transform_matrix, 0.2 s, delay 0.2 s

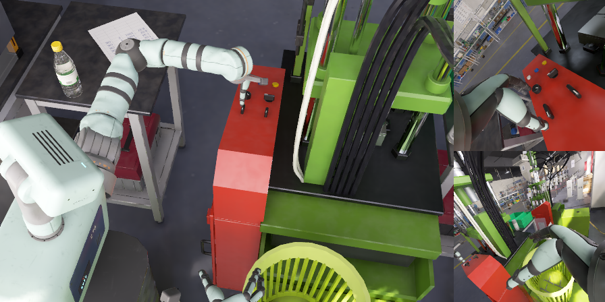R 424 -45 1241, -18 87 -47, 98 18 -4, 81, tips 13 -10 103, 18 89 104, 3 90 105. L 357 595 1029, 5 -13 -99, 4 -99 13, 67, tips 12 0 105, 18 -80 106, 3 -79 105. Camera 470 -361 2054, -10 58 -81, 98 17 0
right matrix: -0.047 0.983 -0.179 0.424 0.468 0.180 0.865 -0.045 0.882 -0.043 -0.468 1.241; gripper: 0.081; thumb: 0.013 -0.010 0.103; index: 0.018 0.089 0.104; middle: 0.003 0.090 0.105
left matrix: 0.998 0.036 0.046 0.357 0.042 -0.991 -0.130 0.595 0.041 0.132 -0.990 1.029; gripper: 0.067; thumb: 0.012 0.000 0.105; index: 0.018 -0.080 0.106; middle: 0.003 -0.079 0.105

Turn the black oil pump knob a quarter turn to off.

right matrix: -0.048 0.983 -0.178 0.423 0.467 0.180 0.866 -0.045 0.883 -0.041 -0.468 1.241
left matrix: 0.974 -0.126 0.187 0.356 -0.161 -0.969 0.189 0.600 0.157 -0.214 -0.964 1.091; gripper: 0.081; thumb: 0.012 0.010 0.104; index: 0.018 -0.089 0.105; middle: 0.003 -0.089 0.105
